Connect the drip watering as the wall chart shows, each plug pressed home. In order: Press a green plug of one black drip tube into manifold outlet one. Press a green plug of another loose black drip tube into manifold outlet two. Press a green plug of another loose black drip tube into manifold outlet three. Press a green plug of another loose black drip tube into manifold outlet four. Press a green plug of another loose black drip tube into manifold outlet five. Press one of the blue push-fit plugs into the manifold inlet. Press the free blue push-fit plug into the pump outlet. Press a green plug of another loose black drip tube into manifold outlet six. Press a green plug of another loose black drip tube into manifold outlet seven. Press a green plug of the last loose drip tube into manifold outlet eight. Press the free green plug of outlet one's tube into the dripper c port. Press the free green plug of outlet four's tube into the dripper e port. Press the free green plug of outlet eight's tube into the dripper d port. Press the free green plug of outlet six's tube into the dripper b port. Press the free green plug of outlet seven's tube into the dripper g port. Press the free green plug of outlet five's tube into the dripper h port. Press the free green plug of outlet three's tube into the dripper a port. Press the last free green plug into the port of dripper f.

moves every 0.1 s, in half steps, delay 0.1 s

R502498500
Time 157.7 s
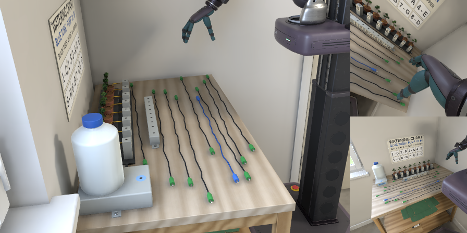C526 R525596635500600500401500487096t515488623i521606624m504606625r487607622l472604602e582469607

Rm500498500
Ri498500500m500481499r500489501l500498501
Ri496500500m500456485r500458494l502476507
Ri495500500m502444462r502436467l506446496
Rm502458456r503448447l507438468
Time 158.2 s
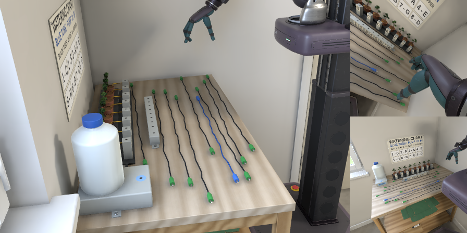C526 R525595635500600500401500487081t515488623i517606624m504562610r488564614l474578609e582469607

Ri498500500m502481468r502475456l504462454
Rl502488462
Rm500499494l500500484
Rt500501500i500499500m500500495r500501495l501500494
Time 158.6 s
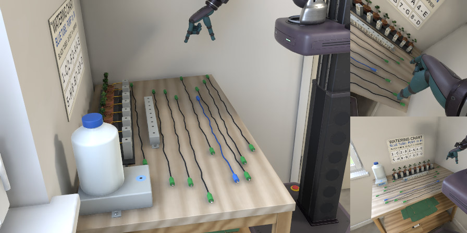C526 R525595635500600500401500487071t515488623i516605624m506543578r490539571l479539562e582469607

R500498484500498500500t500511501i499489501
R496496458500496500500t500514501i500488501
R489494418498490500500t500514499i500485495
R483490382496486500500t500511493i500487488
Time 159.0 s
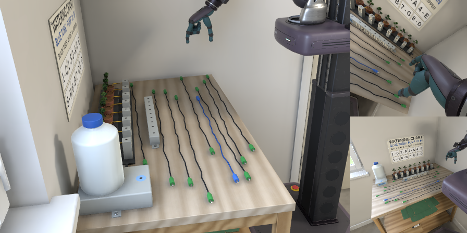C526 R524595629500600500401500485051t515501624i515591624m506543574r490540567l479539559e584468605

R481488358496480500500t500513485i500486483
R479486350496476500500t501511485i501489488
R479484348496472498500t501511489i501490494
R479484348494470498500t501512495i501490499
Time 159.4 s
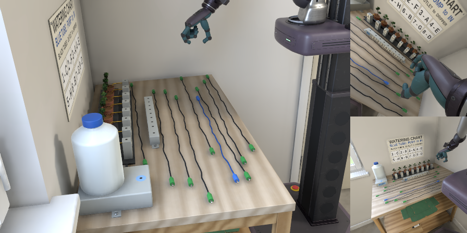C526 R519593603501600498404500472028t516516609i516575608m506543574r490540566l479539559e587466598

R479482348494468498500t501508498i501494500
R479482348492466498500t501509499i501495500
R477480348492464498500t500499499i501497498
R479480348492462496500t500507497i502489495m500500498r500500497l500501498
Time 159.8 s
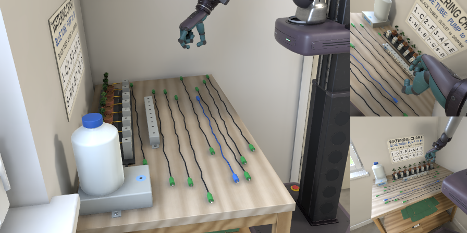C526 R515590576503600494412500453014t517526606i518567608m506543574r490540566l479539559e586467592

R479478348494460496500t500501500i500498500m500500501r500501500l500500501
R479478348494460496500m500500501l500500501
R479476350494458496500t500501500i499500501m500500501r500500501l500500501
R479474350492458494500t500500501i499502501
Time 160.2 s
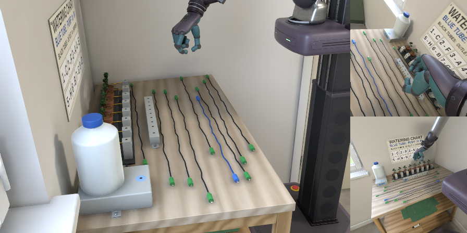C526 R511586549508599492426501432011t517528606i518564607m506543574r490540566l479539560e582469584

R477472350494458494500
R479470350494460494500
R481470360494462494500
R483472374494466494500e464538450
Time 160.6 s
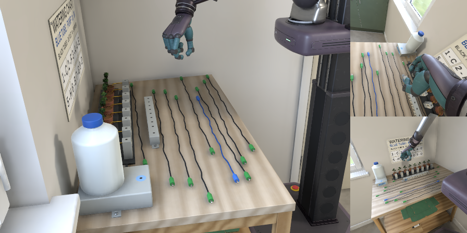C526 R506582522514599492446501416011t517528607i517566608m506543574r490540566l478539559e576475573

R485474398496474496500e470534460
R489478422498482498500e478528470
R494484452498490500500e486518480
hold
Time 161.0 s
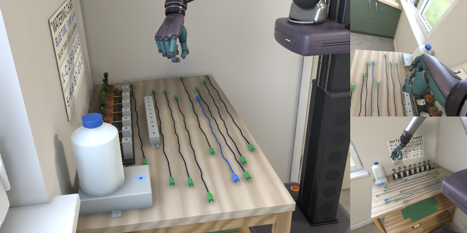C526 R504578506517598493457501410011t517528607i517566608m506543574r490540566l478539559e572480567

hold
R502498502
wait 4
R502496506
hold
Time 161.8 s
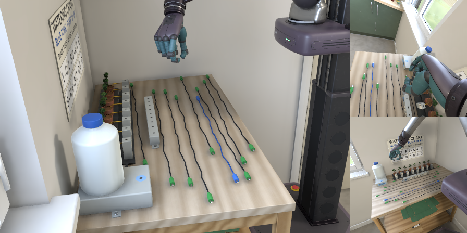C526 R504578505517598492458500409011t517528607i517566608m506543574r490540566l478539559e571480567

hold
hold
hold
R504504502
R504514502e498518498
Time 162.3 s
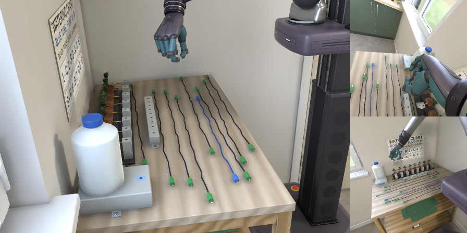C526 R504578505517598492458500409011t517528607i517566608m506543574r490540566l478539559e572480567

R502532502e498536498
R502548502e496552498
R502560504e494558498
R502560504e494558498
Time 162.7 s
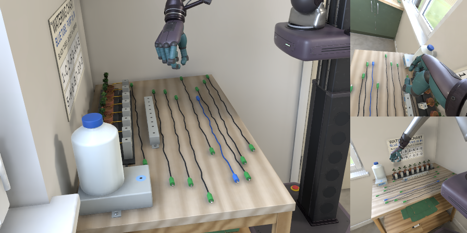C526 R504585505517598492458500409011t517528607i517566608m506543574r490540566l478539559e571487567

R502554504e496556498
R502550502e498554498
R502546502e500552498
R502548502e498552498
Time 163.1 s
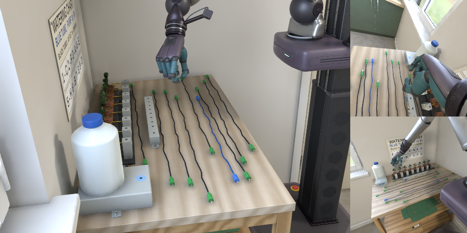C526 R504595505517598492458500409011t517528607i517566608m506543574r490540566l478539559e571497567

R502546502e498552498
R502540502e502550500
R502524502e504536500
hold
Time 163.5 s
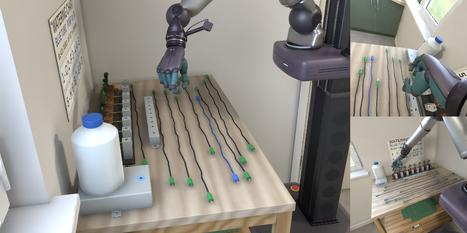C526 R504603505517598492458500409011t517528607i517566608m506543574r490540566l478539559e571505567

hold
hold
hold
hold
B502494500
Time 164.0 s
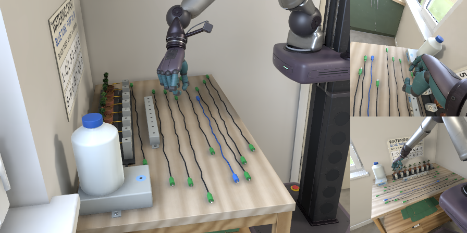C526 R504603505517598492458500409011t517528607i517566608m506543574r490540566l478539559e572505567

B506482500
B510471499
B511470499
B507480499
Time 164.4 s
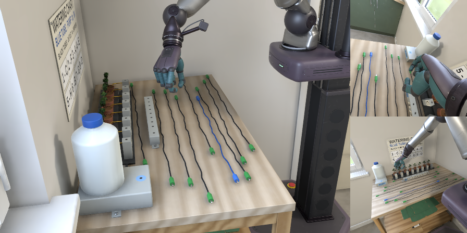C526 R499603516517598492457500410011t517528607i517566608m506543574r490540566l478539559e567505577

hold
hold
hold
hold
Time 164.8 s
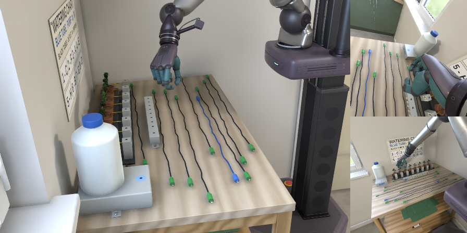C526 R499603516517598492458500409011t517528607i517566608m506543574r490540566l478539559e566505578

hold
hold
R502498504
hold
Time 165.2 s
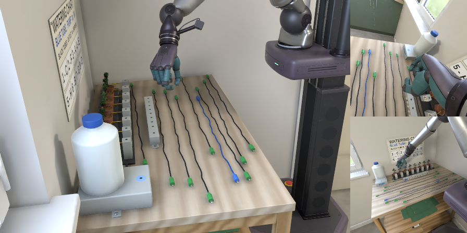C526 R498603517517598492458500409011t517528607i517566608m506543574r490540566l478539559e566506578

hold
R490516490498496506500
R476536474494490514500
R456560454488480530500
R443574441484472546500
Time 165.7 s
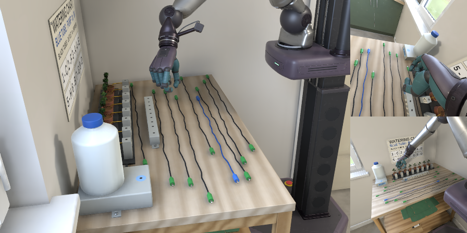C526 R495607514512599491461496408011t517528607i517566608m506543574r490540566l478539559e561510577

R437584431487466556500
R435588429493464560500t501505500i501495500
R435590431507462558500e434598477
R437590433517462556500i500495500
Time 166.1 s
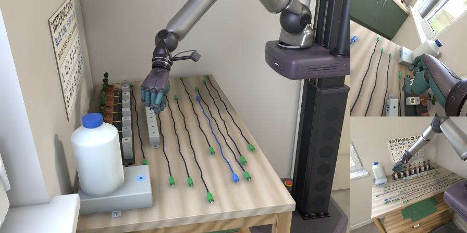C526 R483622501483597485485482403008t517530607i518564608m506543574r490540566l478539559e549524576

R445588439525466550500i501495500
R455584446524470544500i500495500
R468570462520478532500t499502500
R478554474512486520500t499503500
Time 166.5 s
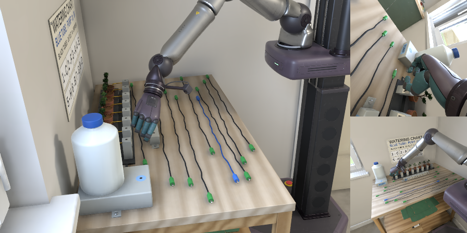C526 R472637491459591492508495400002t518533607i518558608m506543574r490540566l478539559e545540565

R488532488t500503500
R496514496502498504500t501502498i501496498r500500499
Rt500501500i500500499r500501500
Rt500502498i501496498m500501499r500500499
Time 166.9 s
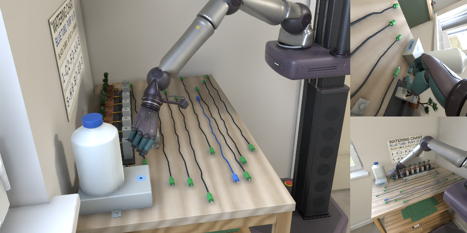C526 R469643489454588494513500401000t518537606i519555607m506543574r490540566l478539559e545545562

Rt500500501i500502501m500501500r500500501
hold
Rt500500501i499502501m500500501
R496508500500496500500
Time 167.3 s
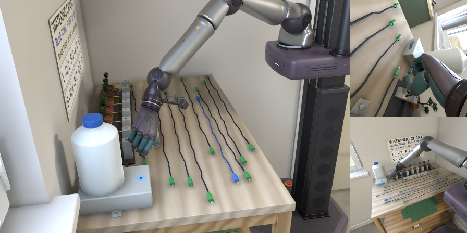C526 R469643489454588494513500401000t518537607i519557608m506544574r490540566l478539559e545545562

R488528498500486500500
R486546498500482500500
R490550500
R498540502
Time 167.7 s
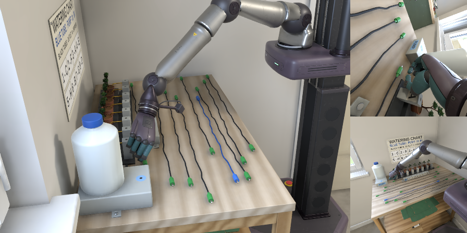C526 R467650488454589491520500402000t518537607i519557608m506544574r490540566l478539559e542553562

R502524502
R508512504498498500500
R518504506498496500500e494496514
R530500510500492500500e494484518
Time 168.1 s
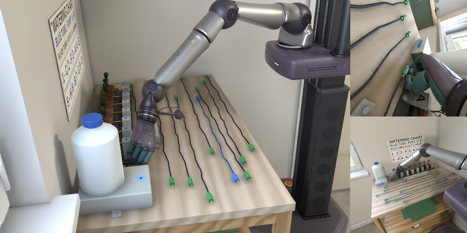C526 R468653488454588490522500402000t518537607i519557608m506544574r490540566l478539559e541556563

R536498510500492500500
R530494510500492500500
R514490506
R504476504
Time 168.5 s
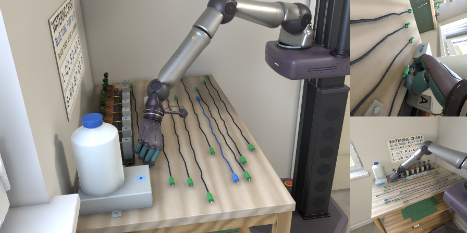C526 R473653489455588488526500403000t518537607i519557608m506544574r490540566l478539559e541552565

R504464502
R506460502
R506472502
hold
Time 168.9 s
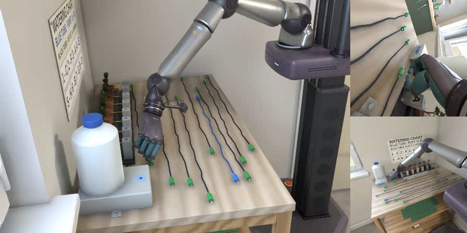C526 R473647489455588487526500404000t518537607i519557608m506544574r490540566l478539559e542548565

hold
hold
R502486504492506496500t500491501i499509500
R504474506484514490500
R504466510470524480500
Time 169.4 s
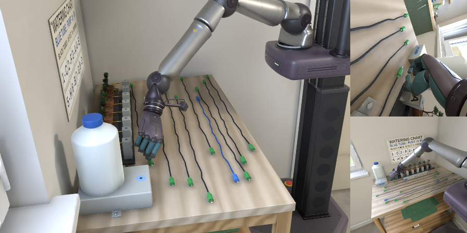C526 R473646489456589486525497403004t518533607i518561608m506544574r490540566l478539559e541546567

R506466512460532472500t500497499
R506468512450536471500e449522613
R504472510446536473500e445548635
R504476510448536477500e446580647
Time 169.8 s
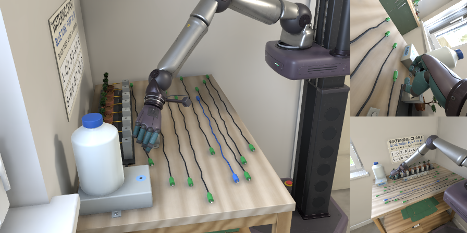C526 R474641490466589471504471404011t518529606i518565608m506544574r490540566l478539559e534548585

R504478510452534480500e455610646
R506478508458530484500e471624632
R506480506466526488500e487598592
R506484506472524492500e496548542
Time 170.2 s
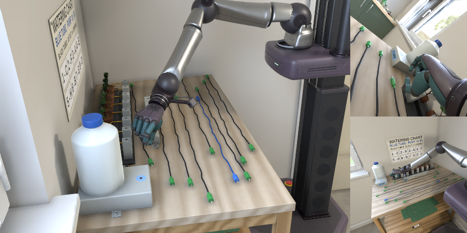C526 R475638491468583454480446418011t518528606i518565608m506544574r490540566l478539559e528567608

R506488504476522492500e500496500
R506492506478526490500
R506492506482534482500e506442454
R506496510486544474500e511426440
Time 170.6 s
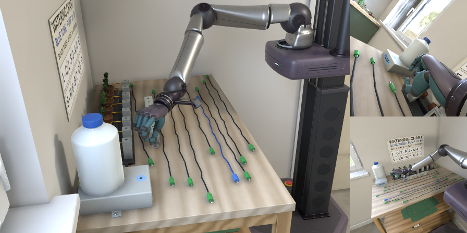C526 R476635491466577446465437431011t518528606i518565608m506544574r490540566l478539559e528563607

R506500512494550464500
R504504512500550454500
R506510510503548446500
R506516510503544442500
